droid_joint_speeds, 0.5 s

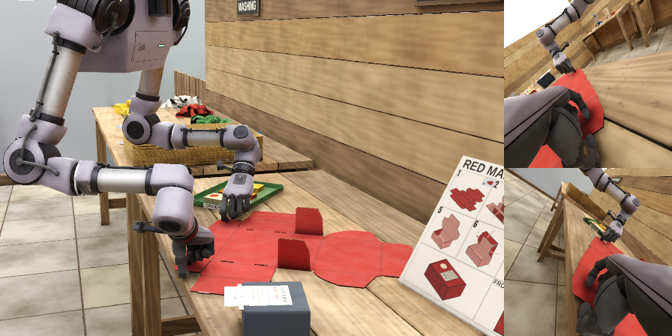R joints -22 15 113 59 -86 -86, 240 -204 0, 0 13 -99, 0 99 13, 16, tips 16 25 108, 23 68 109, 5 43 74, -11 40 66, -27 37 60. L joints -21 3 114 47 -91 -88, 241 150 0, 0 -13 -99, 0 99 -13, 16, tips 16 -25 107, 23 -68 109, 5 -43 74, -11 -40 66, -27 -38 59. Torso joints 530. Base. Camera 653 -1371 523, -22 95 -23, 97 23 1

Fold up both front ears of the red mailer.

[-0.01, -0.06, 0.09, -0.06, -0.06, 0.06, 0.94, 0.000, 0.000, 0.000, 0.000, 0.000, 0.000, 0.000, 0.000, 0.000, 0.000, 0.000, 0.000, 0.000, 0.000, 0.000, -0.01, -0.08, 0.08, -0.07, -0.07, 0.03, 0.95, 0.000, 0.000, 0.000, 0.000, 0.000, 0.000, 0.000, 0.000, 0.000, 0.000, 0.000, 0.000, 0.000, 0.000, 0.000, 0.000, 0.000, 0.000, 0.000]
